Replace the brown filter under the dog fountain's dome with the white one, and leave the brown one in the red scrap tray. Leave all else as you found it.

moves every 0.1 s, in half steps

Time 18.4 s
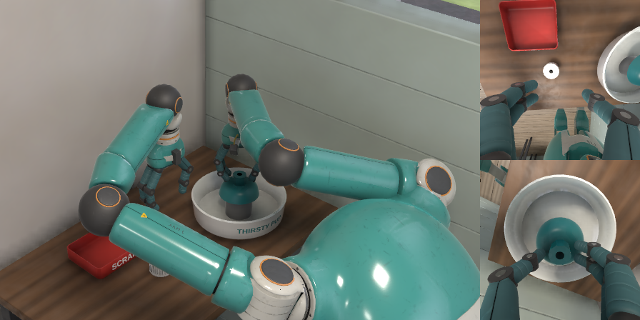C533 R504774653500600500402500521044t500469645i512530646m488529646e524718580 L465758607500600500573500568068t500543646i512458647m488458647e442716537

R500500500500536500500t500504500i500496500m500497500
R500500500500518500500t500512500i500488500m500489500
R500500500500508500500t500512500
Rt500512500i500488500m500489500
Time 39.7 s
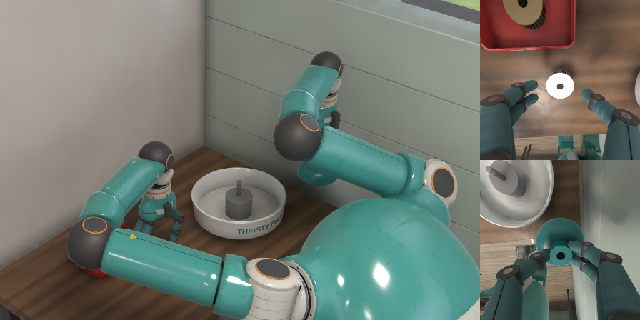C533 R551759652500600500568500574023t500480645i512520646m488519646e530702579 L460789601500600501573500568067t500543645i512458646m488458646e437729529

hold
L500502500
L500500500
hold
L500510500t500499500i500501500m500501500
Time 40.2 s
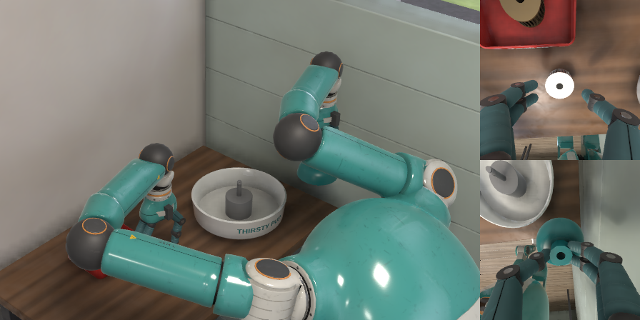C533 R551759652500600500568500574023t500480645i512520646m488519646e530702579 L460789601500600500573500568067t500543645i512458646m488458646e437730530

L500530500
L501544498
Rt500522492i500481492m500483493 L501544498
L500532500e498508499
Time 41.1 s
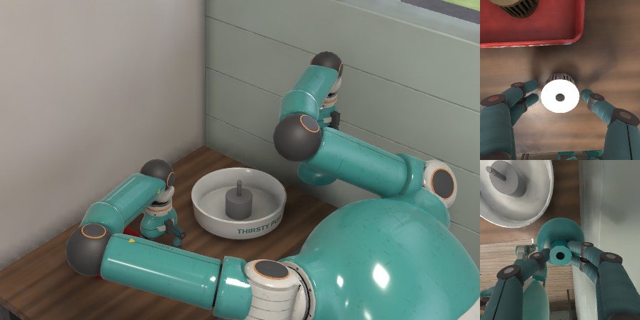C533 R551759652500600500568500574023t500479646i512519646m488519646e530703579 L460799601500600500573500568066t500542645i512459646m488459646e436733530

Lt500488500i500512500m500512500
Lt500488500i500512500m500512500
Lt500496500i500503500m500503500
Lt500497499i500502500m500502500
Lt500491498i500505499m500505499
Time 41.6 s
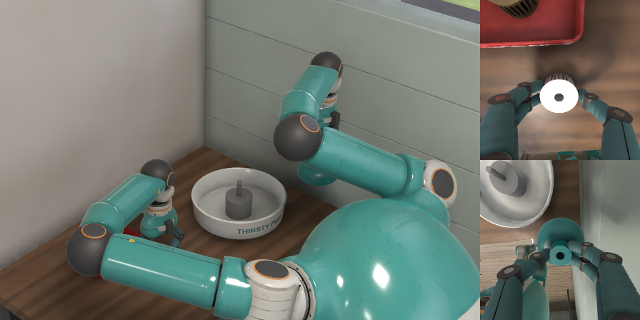C533 R551759652500600500568500574023t500479646i512519646m488519646e530703579 L460799601500600500573500568048t500533646i512468647m488467647e436733530

Lt500487497i500509498m500509498
Lm500510498
Lt500487497i500511498m500512498
Li500511498
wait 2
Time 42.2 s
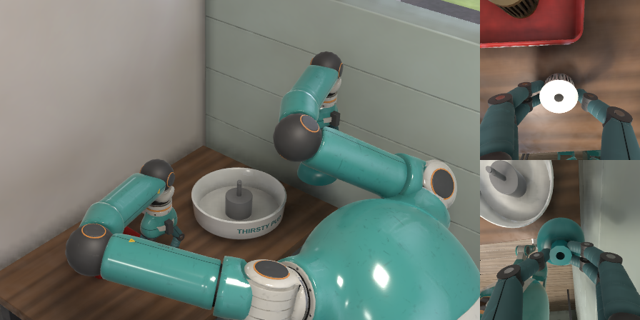C533 R551759652500600500568500574023t500479646i512519646m488519646e530703579 L460799601500600500573500568046t500531645i512469646m488468646e436733530

L500490500
L500470500
L500446500
L500422500
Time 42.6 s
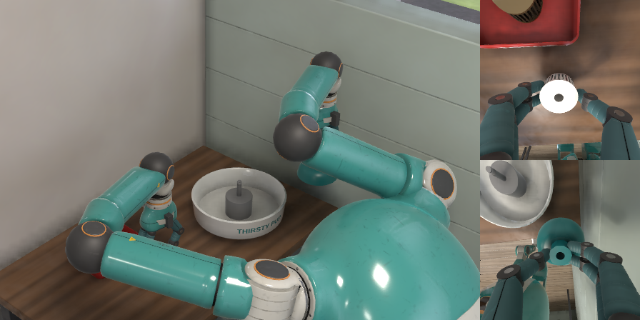C533 R551759652500600500568500574023t500479646i512519646m488519646e530703579 L460793601500600500573500568046t500531645i512469646m488468646e436731529

L505412504
L512416513
L525434531
Rt500523490 L542456548e523472558
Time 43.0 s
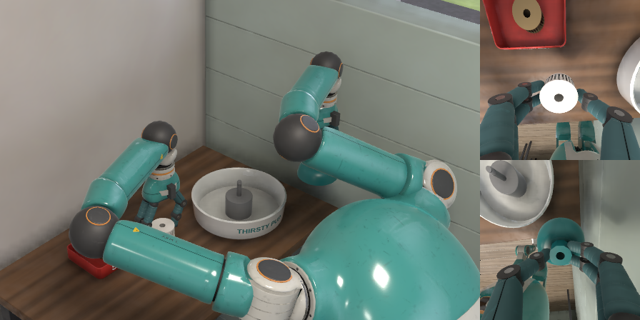C533 R551759652500600500568500574023t500479646i512519646m488519646e530703579 L463775604500600500573500568046t500531645i512469646m488468646e439724533

L554474561
L562484573
L567490577
L566492579
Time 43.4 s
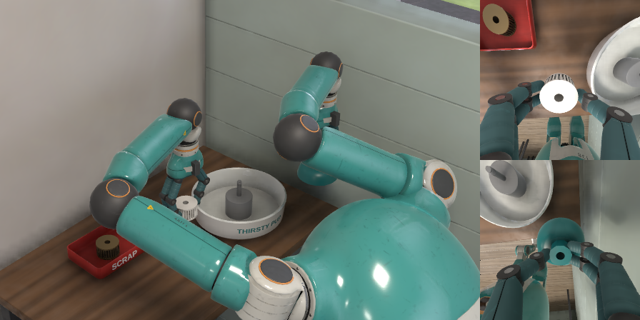C533 R551759652500600500568500574023t500479646i512519646m488519646e530703579 L476771619500600500574500568046t500531645i512469646m488468646e446721551

L566492579
L567494577
L567492577
L567492577
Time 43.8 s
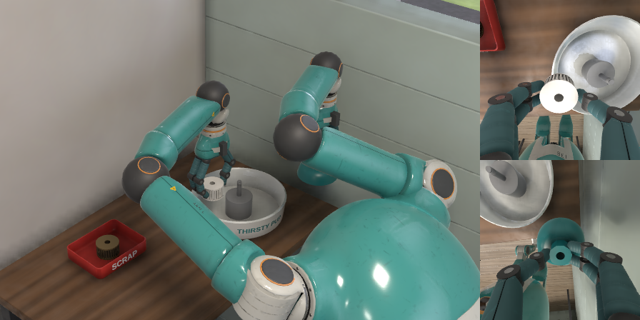C533 R551759652500600500568500574023t500479646i512519646m488519646e530703579 L491770636500600499573500568046t500531645i512469646m488468646e460720569

L565492576
L561494570
L548502555
L525516529
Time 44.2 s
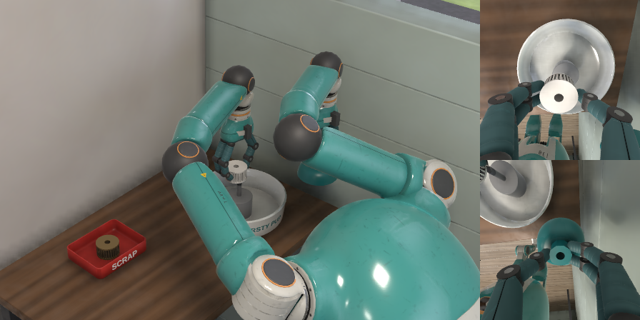C533 R551759652500600500568500574023t500479646i512519646m488519646e530703579 L504769651500600499574500568046t500531645i512469646m488468646e477721582

L508518512
L501510503
hold
hold
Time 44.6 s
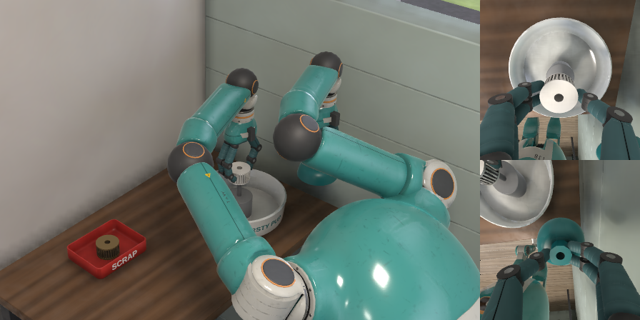C533 R551759652500600500568500574023t500479646i512519646m488519646e530703579 L505771653500600500573500568046t500531645i512469646m488468646e478722583

L499508502
L500514504
L501516503
L500514500
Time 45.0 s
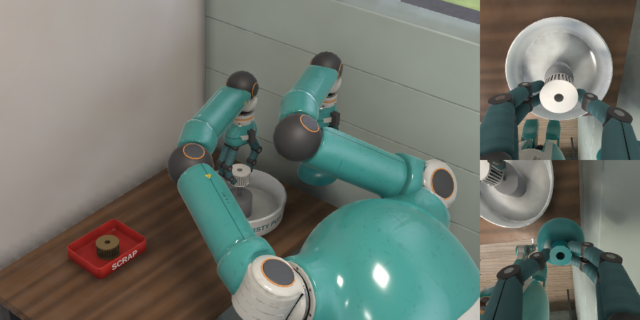C533 R551759652500600500568500574023t500479646i512519646m488519646e530703579 L506774653500600500573500568046t500531645i512469646m488468646e478724584

L498510499
hold
hold
hold
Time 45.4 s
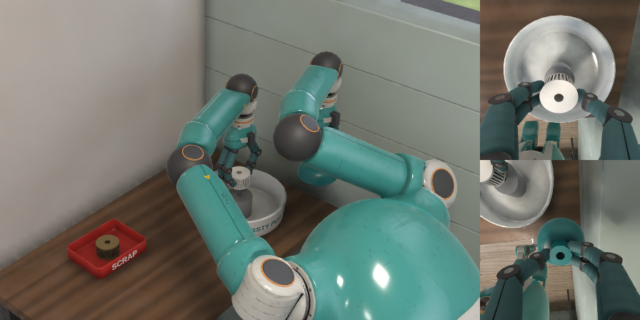C533 R551759652500600500568500574023t500479646i512519646m488519646e530703579 L505775653500600500573500568046t500531645i512469646m488468646e478724584

L500510500
L500522500
L500532500
L500534500
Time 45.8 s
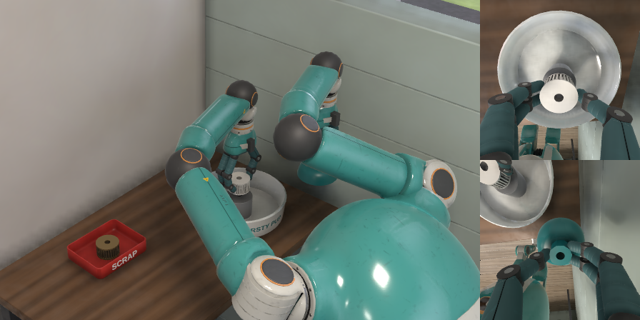C533 R551759652500600500568500574023t500479646i512519646m488519646e530703579 L505780653500600500573500568046t500531645i512469646m488468646e477726584

L500530500e497506501
L500520500e498502499
L501508498
L500502500
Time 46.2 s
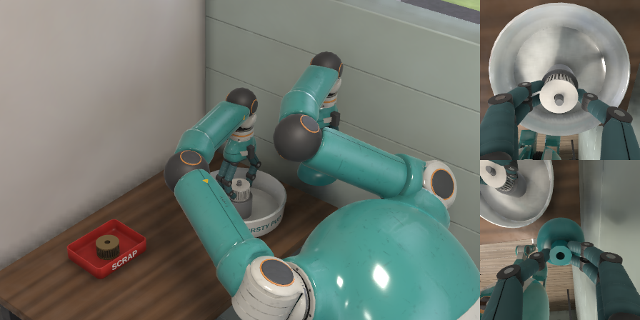C533 R551759652500600500568500574023t500479646i512519646m488519646e530703579 L505784653500600500573500568046t500531645i512469646m488468646e476728584

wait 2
Lt500490498i500508499m500508499
Lt500497500i500503500m500503500
Lt500501500i500499500m500499500
Lt500502500i500498500m500498500
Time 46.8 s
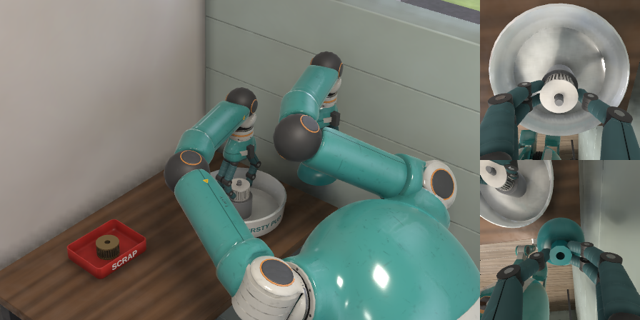C533 R551759652500600500568500574023t500479646i512519646m488519646e530703579 L505784653500600500573500568049t500533646i512468647m488467647e477728584

Lt500503500i500497500m500497500
Lt500504500i500496500m500496500
Lt500508500i500493500m500493500
hold
Li500495500
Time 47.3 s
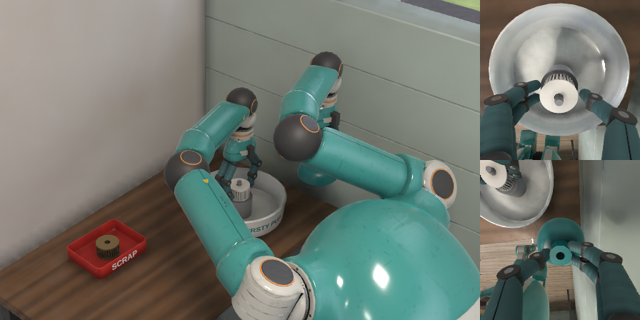C533 R551759652500600500568500574023t500479646i512519646m488519646e530703579 L505784653500600500573500568062t500540646i512461647m488461647e477728584

hold
hold
hold
L500496500
L500478500
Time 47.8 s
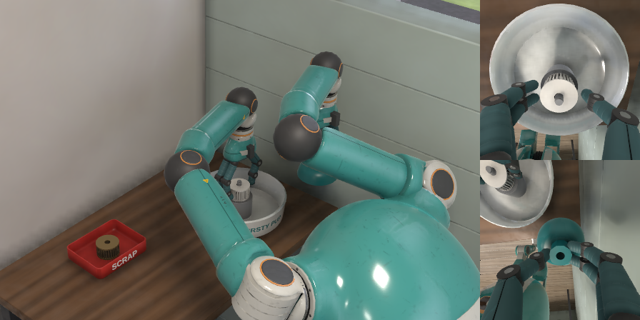C533 R551759652500600500568500574023t500479646i512519646m488519646e530703579 L505783653500600500573500568065t500542646i512459647m488459647e477728584

L500456500
L497434497
R498500499t500524489i500483493m500484494 L490424488
R481500499500494500500 L469438464
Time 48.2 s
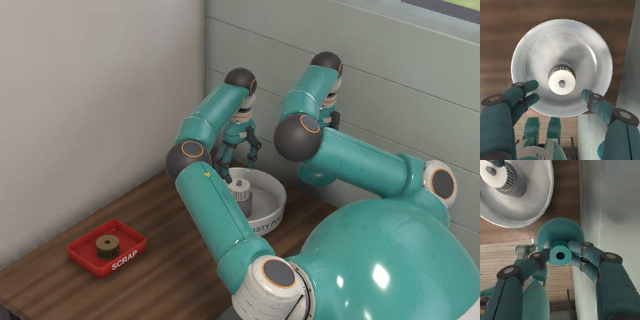C533 R551759652500600500567500574022t500479646i512519646m488519646e530703579 L504769651500600500574500568065t500542646i512459647m488459647e477721582

R461500500500486500500 L447460443
R435500501500478500500 L431476429
R415500504500470500500 L429482424
R407500503500466500500 L429484422
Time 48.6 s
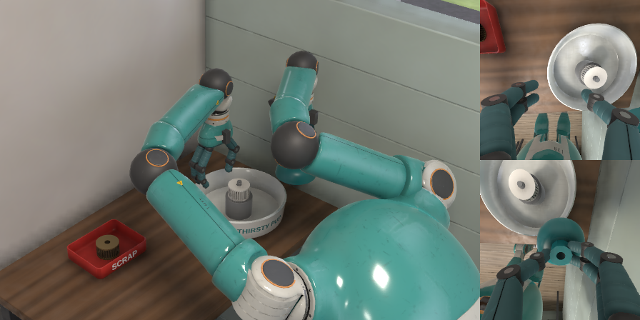C533 R535759652500600500552500585022t500480645i512520646m488519646e529706577 L489763635500600501573500568065t500542646i512459647m488459647e461717569

R402500503500466500500 L429484422
R400502503500466500500 L427484423
R402502503499466502500e496504511 L429482424
R409506502499468502500e496500516 L432484425
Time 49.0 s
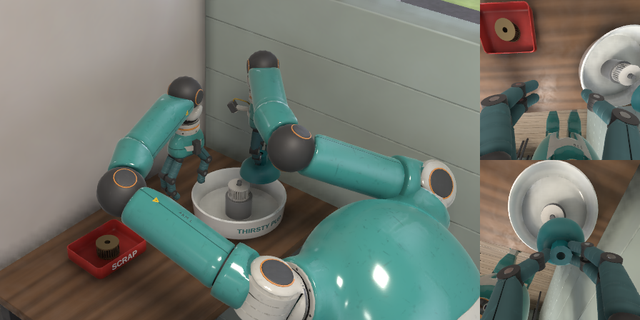C533 R514759653500600500529500596022t500480645i512520646m488519646e528708579 L473759618500600501573500568065t500542646i512459647m488459647e448716551

R420512502499470502500 L436486431
R448532502500474500500 L450488447
R476550501500480500500 L465492463
R495550502501486503500 L483496483
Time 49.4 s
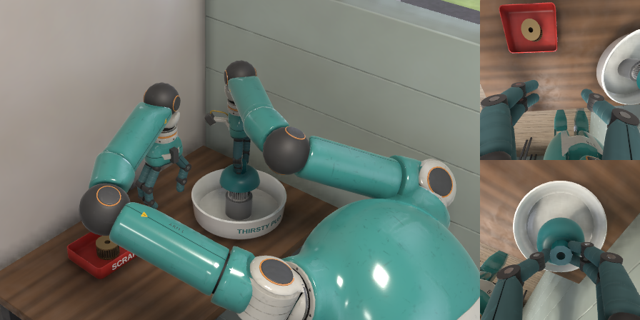C533 R504767653501600500511500599022t500480645i512520646m488519646e526712581 L463757608500600500573500568065t500542646i512459647m488459647e442716538

R502540501501490503500
R502522501500494500500 L500500500
R500506500
L500500500
hold
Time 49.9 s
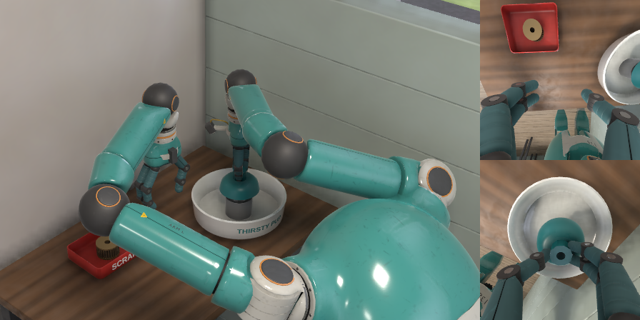C533 R504771653500600500507500600022t500480645i512520646m488519646e525714581 L463757608500600500573500568065t500542646i512459647m488459647e442717538

R500500500
R500506500
R501512498
R501514498
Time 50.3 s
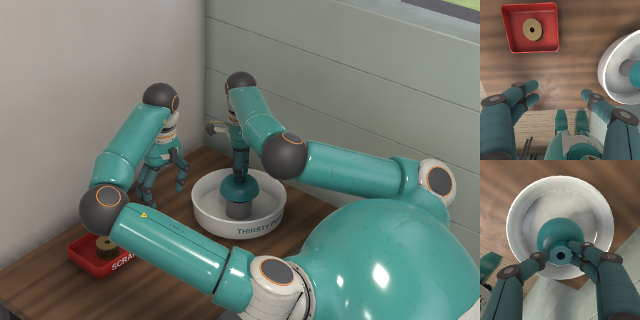C533 R504773653500600500507500600022t500480645i512520646m488519646e525714580 L463757608500600500573500568065t500542646i512459647m488459647e442716538

R501512498
R500508500
R500502500
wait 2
R502502501
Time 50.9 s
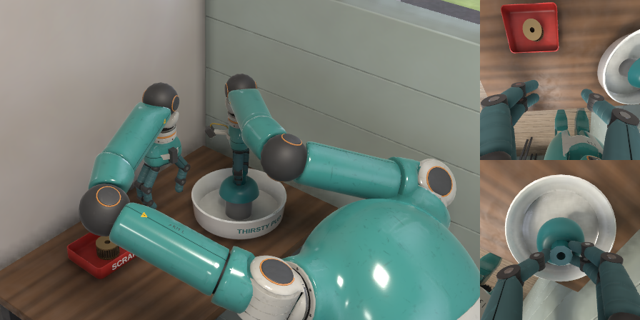C533 R504774653500600500507500600022t500480645i512520646m488519646e525715580 L463757608500600500573500568065t500542646i512459647m488459647e442716538

R501502503500502500500
R501502503500510500500
R501502503500520500500
R501502503500540500500
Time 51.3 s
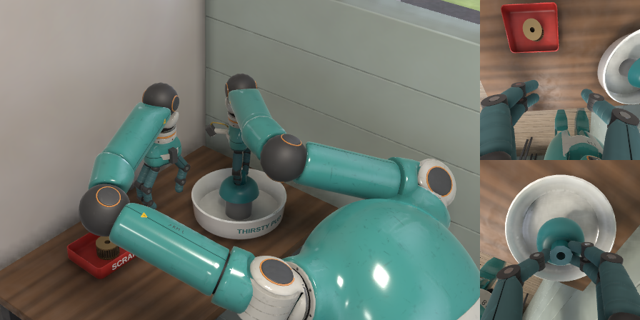C533 R504774653500600500519500598022t500480645i512520646m488519646e524715580 L463757608500600500573500568065t500542646i512459647m488459647e442717538

R501502503500562500500
R501502503502584501500
R502502501503600499500
R502502501500608500500
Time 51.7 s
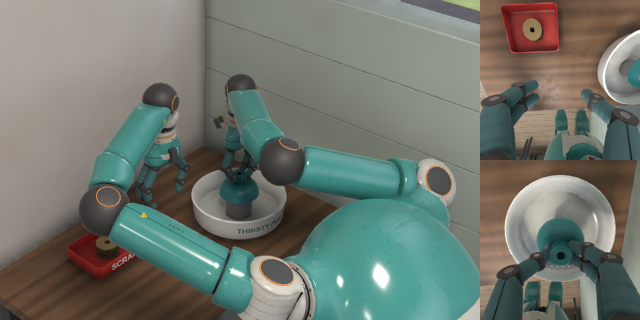C533 R504774653500600500574500567022t500480645i512520646m488519646e524717580 L463757608500600500573500568065t500542646i512459647m488459647e442717538

R502502501500610500500
R504502501500610500500
R504502501500610500500
R502502501501610498500
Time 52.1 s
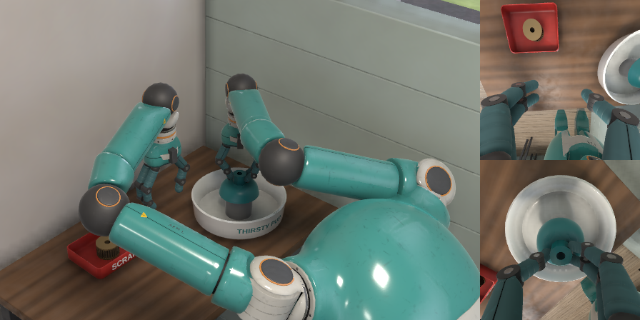C533 R504774653500600500600500491022t500480645i512520646m488519646e524718580 L463757608500600500573500568065t500542646i512459647m488459647e442716538

R503502499501610498500
R503502499500610500500
R503502499500610500500
R503502499500610500500
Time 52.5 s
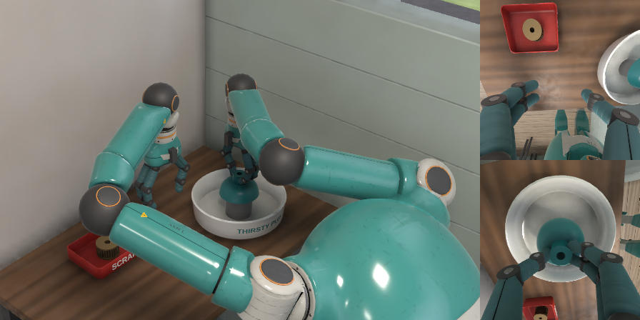C533 R504774653500600500561500421022t500480645i512520646m488519646e524718580 L463757608500600500573500568065t500542646i512459647m488459647e442716538

R503502499500608500500
R501502498500608500500
R501502496500610500500
R501502498500610500500
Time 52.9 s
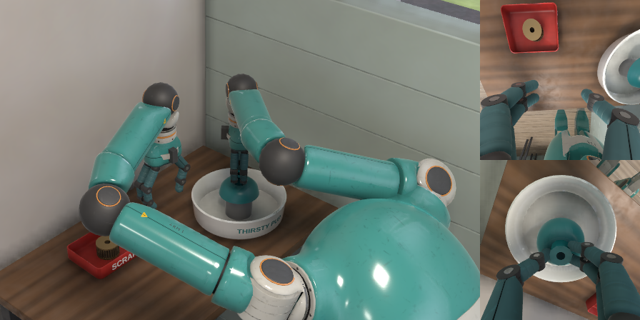C533 R504774653500600500484500401022t500480645i512520646m488519646e524718580 L463757608500600500573500568065t500542646i512459647m488459647e442716538

R501502498500608500500
R499502497500608500500
R499502497500608500500
R499502497500608500500
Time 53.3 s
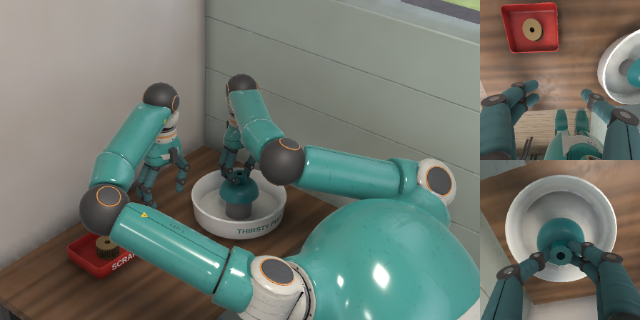C533 R504774653500600500417500444022t500480645i512520646m488519646e524718580 L463757608500600500573500568065t500542646i512459647m488459647e442716538

R498502499500608500500
R498502499500608500500
R498502499500608500500
R498502499500608500500
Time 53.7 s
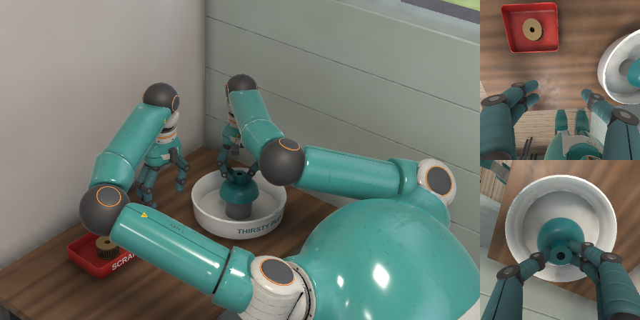C533 R504774653500600500402500522022t500480645i512520646m488519646e524718580 L463757608500600500573500568065t500542646i512459647m488459647e442716538

R498502499502606501500
R498502499502598501500
R499502502500586500500
R499502502500566500500
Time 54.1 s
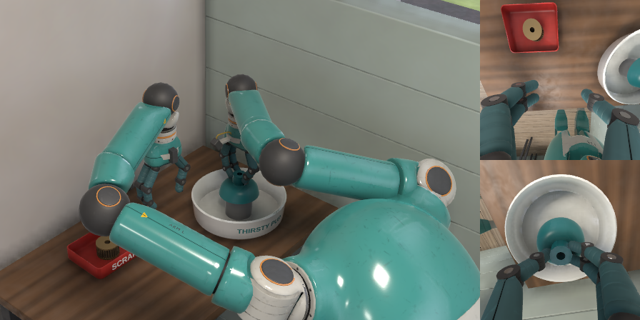C533 R504774653500600500439500579022t500480645i512520646m488519646e524718580 L463757608500600500573500568065t500542646i512459647m488459647e442716538

R499502502500544500500
R499502502500522500500
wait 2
Rt500518493i500486495m500488495
R499502502500498500500t500506498i500495499m500496499
